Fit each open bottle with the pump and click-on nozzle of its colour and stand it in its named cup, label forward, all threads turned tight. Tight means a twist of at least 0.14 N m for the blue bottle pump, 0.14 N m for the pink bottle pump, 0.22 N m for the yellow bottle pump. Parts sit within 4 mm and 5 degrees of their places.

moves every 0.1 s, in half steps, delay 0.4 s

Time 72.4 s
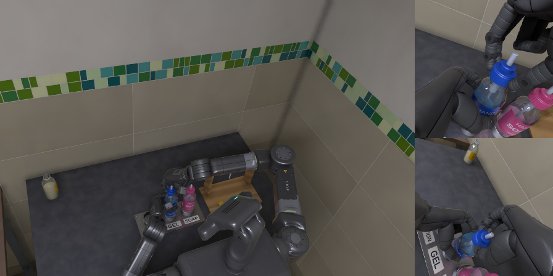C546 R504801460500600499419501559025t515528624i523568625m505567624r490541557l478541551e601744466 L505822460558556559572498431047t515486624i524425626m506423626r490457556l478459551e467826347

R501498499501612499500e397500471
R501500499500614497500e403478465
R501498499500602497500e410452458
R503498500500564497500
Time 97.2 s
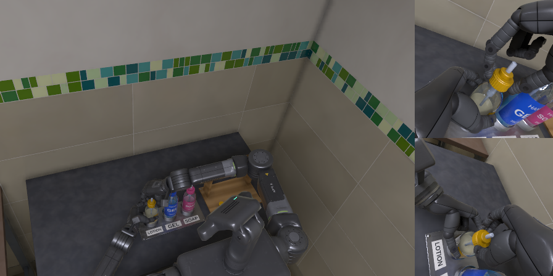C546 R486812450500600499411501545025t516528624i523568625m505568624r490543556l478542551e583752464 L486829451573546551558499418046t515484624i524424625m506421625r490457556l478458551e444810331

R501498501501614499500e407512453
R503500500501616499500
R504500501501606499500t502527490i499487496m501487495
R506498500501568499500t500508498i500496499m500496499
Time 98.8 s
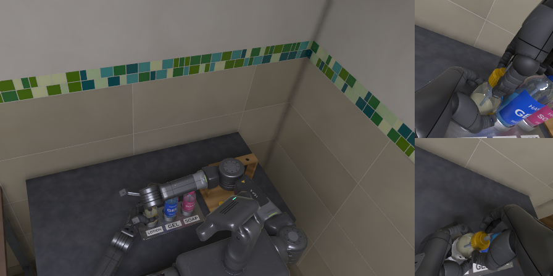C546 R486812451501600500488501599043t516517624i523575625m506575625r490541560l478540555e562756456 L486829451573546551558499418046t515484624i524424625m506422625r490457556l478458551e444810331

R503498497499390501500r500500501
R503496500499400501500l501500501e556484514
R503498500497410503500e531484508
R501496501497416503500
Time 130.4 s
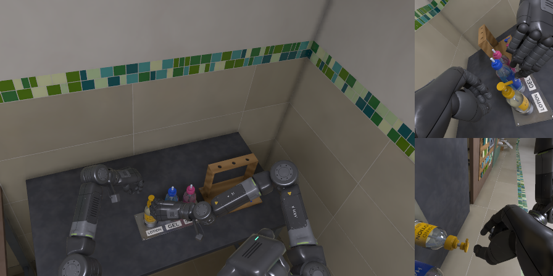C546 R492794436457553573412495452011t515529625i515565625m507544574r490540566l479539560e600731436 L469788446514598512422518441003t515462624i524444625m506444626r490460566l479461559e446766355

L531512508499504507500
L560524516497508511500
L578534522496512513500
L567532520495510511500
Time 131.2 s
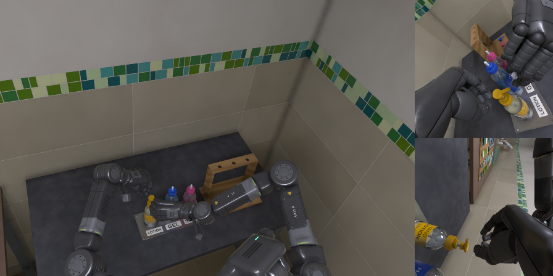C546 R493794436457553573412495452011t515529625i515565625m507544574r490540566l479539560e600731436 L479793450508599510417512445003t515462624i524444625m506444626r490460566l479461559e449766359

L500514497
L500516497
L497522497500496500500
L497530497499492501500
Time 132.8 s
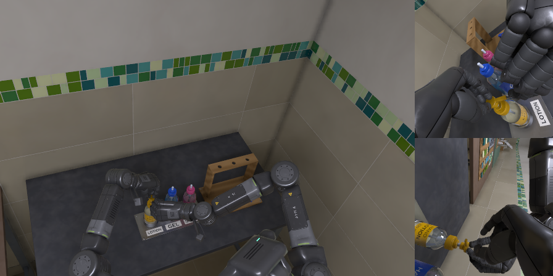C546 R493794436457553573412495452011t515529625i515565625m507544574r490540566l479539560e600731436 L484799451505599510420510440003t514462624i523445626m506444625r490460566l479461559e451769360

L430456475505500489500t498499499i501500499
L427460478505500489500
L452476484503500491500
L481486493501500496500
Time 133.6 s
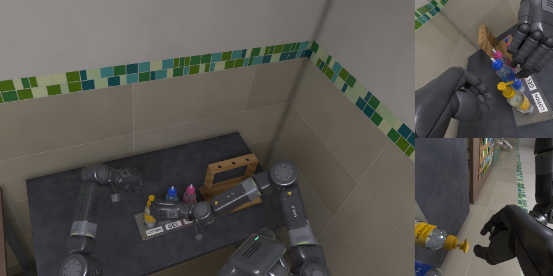C546 R492794436457553573412495452011t515529625i515565625m507544574r490540566l479539560e600731436 L469788447513598512422518441003t515462624i524444625m506444626r490460566l479461559e447766356

R573524525501500499500 L501464499
R603536537500502497500 L504452501
R608536540e603526507 L507452501500500503500
R608538540499502499500 L503462503
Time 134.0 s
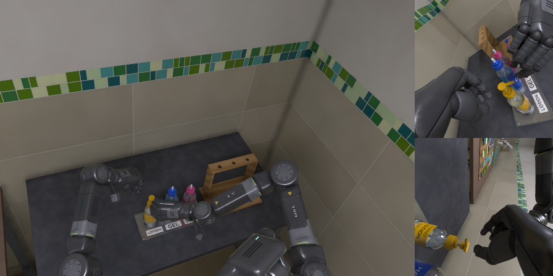C546 R493794436457553573412495452011t515529625i515565625m507544574r490540566l479539560e600731436 L469787447513598512422518441003t515462624i524444625m506444626r490460566l479461559e446766356

R604538539499502499500 L500472500500500503500
R601538539 L499480501
R603536540500502497500 L499482501500500503500e502480504
R604536539500502497500 L501488501e502484504
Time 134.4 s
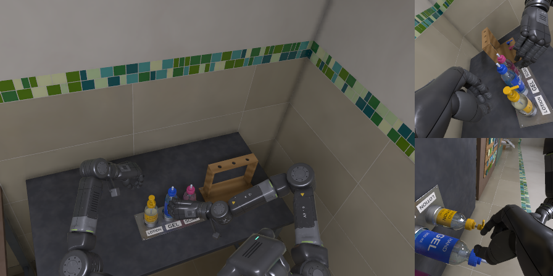C546 R511800443458553574412496453011t515529625i515565625m507544574r490540566l479539560e616736439 L469779447513598513422518441003t515462624i524444625m506444626r490460566l479461559e447762357

R604536539
R606538540499502499500
R603538540499502499500 L500498497
R604538539500502497500
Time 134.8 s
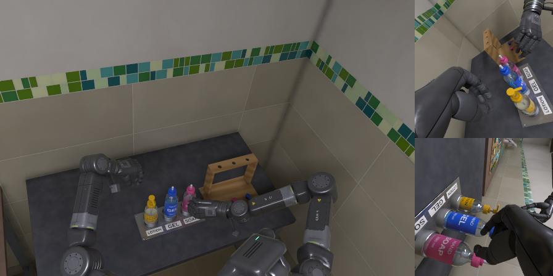C546 R533809452460554574411497454011t515529625i515565625m507544574r490540566l479539560e642744435 L469775448511599512421516441003t515462624i524444625m506444626r490460566l479461559e447758358

R603538540500502497500
R601536539499502499500
R601536539499502499500
R598536536499502499500
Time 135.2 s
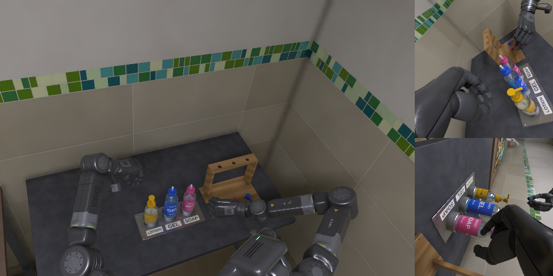C546 R554817460461555574411498455011t515529625i515565625m507544574r490540566l479539560e661752425 L469775448511599512421516440003t515462624i524444625m506444626r490460566l479461559e447758358

R594534535500502497500
R596534536500502497500
R597534537500502497500
R599534539
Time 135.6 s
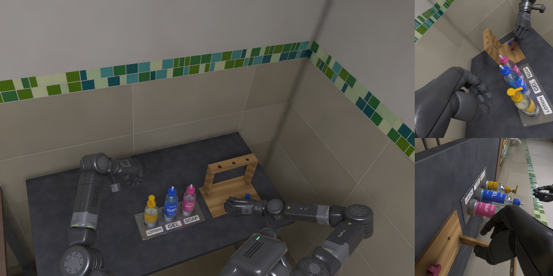C546 R571823467462556574410498456011t515529625i515565625m507544574r490540566l479539560e672758416 L469775448511599512421516441003t515462624i524444625m506444626r490460566l479461559e447758358

R596534536499502499500
R568524524
R534510511
hold
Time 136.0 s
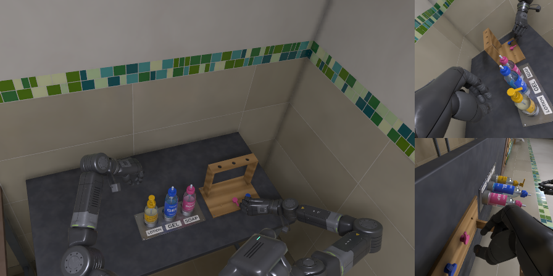C546 R590830474464557574410499456011t515529625i515565625m507544574r490540566l479539560e679763407 L469775448511599512421516441003t515462624i524444625m506444626r490460566l479461559e447758358

R497496497501502499500
hold
hold
hold
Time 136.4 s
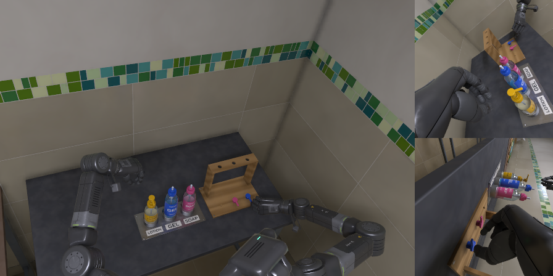C546 R601834478464557574410499457011t515529625i515565625m507544574r490540566l479539560e681764404 L469775448511599512421516441003t515462624i524444625m506444626r490460566l479461559e447758359

hold
R497498497
L496498496
hold
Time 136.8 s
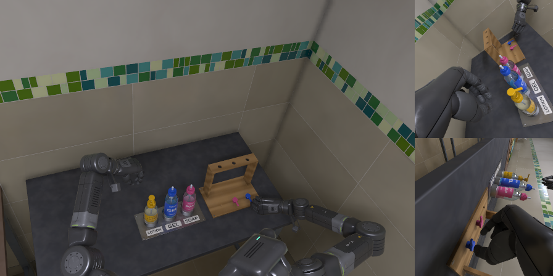C546 R601834478465557574409500458011t515529625i515565625m507544574r490540566l479539560e681764404 L469775448511599512421516440003t515462624i524444625m506444626r490460566l479461559e447758358

hold
hold
R492508509
R486518520
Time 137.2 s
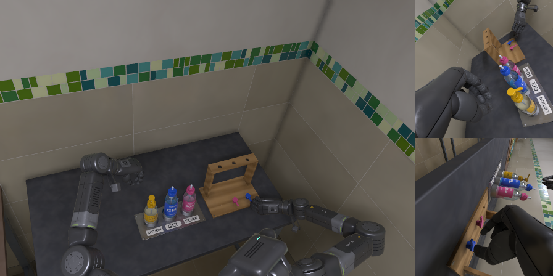C546 R601834478465557574409500458011t515529625i515565625m507544574r490540566l479539560e681764404 L469775448511599512421516441003t515462624i524444625m506444626r490460566l479461559e447758358

R484522526 L500500497
R486518523
R489514517
R490510513
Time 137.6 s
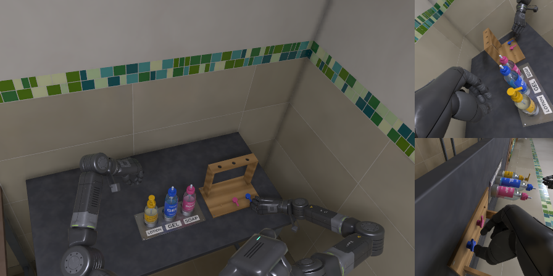C546 R600836480465557574409500458011t515529625i515565625m507544574r490540566l479539560e679766406 L469775448511599512421516440003t515462624i524444625m506444626r490460566l479461559e447758358

hold
R499500501
hold
Rt500506500i501495500
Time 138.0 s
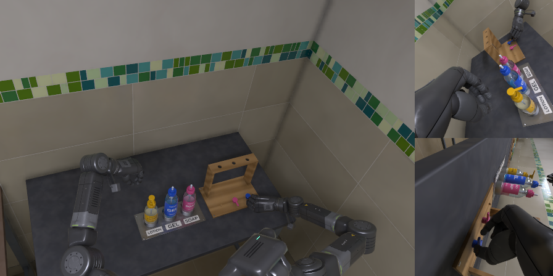C546 R598840485465557574409500458011t515529625i515565625m507544574r490540566l479539560e676770409 L469776448511599512421516441003t515462624i524444625m506444626r490460566l479461559e447758358

hold
Rt500506500i501495500
Rt500506500i500495500
Rt500506500i500495500
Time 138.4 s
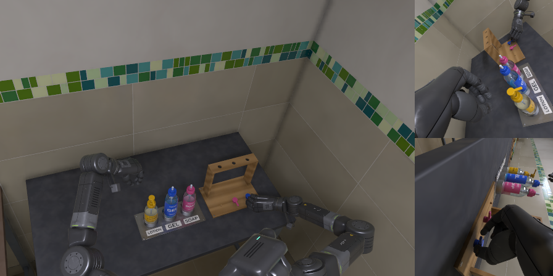C546 R597840485465557574409500458011t515529625i515565625m507544574r490540566l479539560e676770409 L469776448511599512421516440003t515462624i524444625m506444626r490460566l479461559e447758358

Rt499506500i500495500
Rt500502499i500498499
Rt500506498i501494498m500500499r500500499l500500499
Rt501508497i501492497m500500497r500500497l500500497
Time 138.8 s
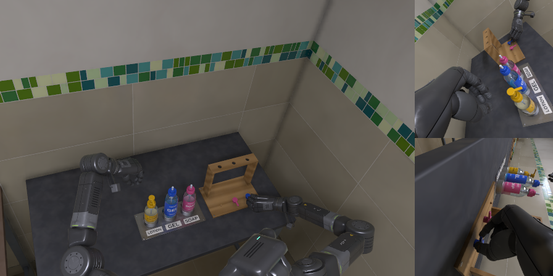C546 R597840485465557574409500458000t515536625i516559626m507544574r490540566l479539560e676770409 L469776448511599512421516440003t515462624i524444625m506444626r490460566l479461559e447758358

hold
Rt501508497i501492497m500500497r500500497
Rm500500497r500500497l501501498
R499488499m500500497l501501498
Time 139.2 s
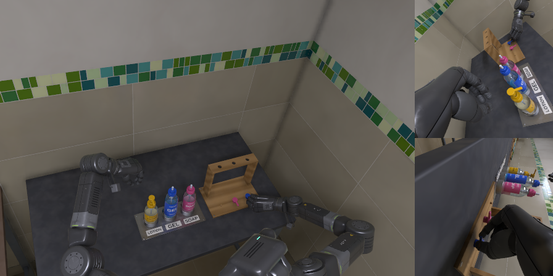C546 R597840485465557574409500458000t515538625i516557626m507544573r490540566l479539559e676770409 L469776448511599512421516441003t515462624i524444625m506444626r490460566l479461559e447758358

R499476499m500500497r500500497l501501498
R496464496m500500497r500500497l500500498
R491460492
R473456485i501493498m500500497r500501498l500500498
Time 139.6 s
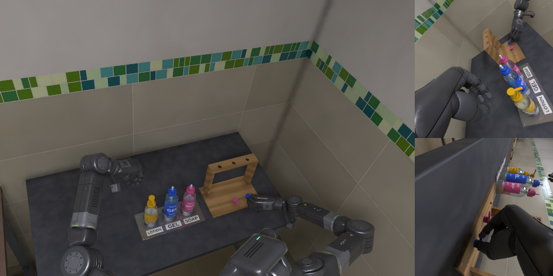C546 R597840485465557574409500458000t515538624i516557625m507544569r490540562l479540556e676770409 L469776448511599512421516441003t515462624i524444625m506444626r490460566l479461559e447758358

R447454474
R424450464499498501500
R411446457i501492498r500501499l500501499
R413448458500500503500
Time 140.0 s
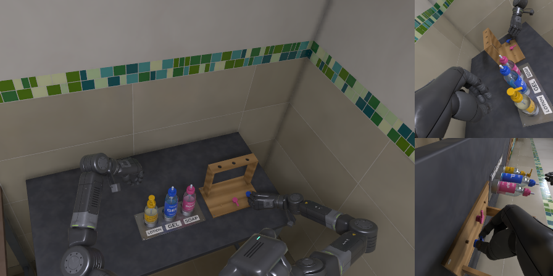C546 R596834484465557574409500458000t515538624i516557625m507544566r490540559l478540554e677767408 L469776448511599512421516441003t515462624i524444625m506444626r490460566l479461559e447758358

R418452461
R428458465
R430456466499500501500
R430458466
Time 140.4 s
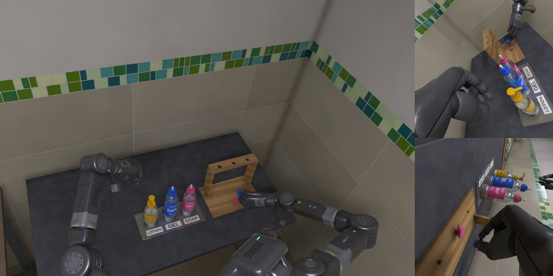C546 R582825478465558574410499457000t515538624i516557626m507544565r490541558l478541552e676763410 L469776448511599512421516440003t515462624i524444625m506444626r490460566l479461559e447758358

R430458466499500501500
R423454462
R416448458499500501500e426430540
R410446455e422442536
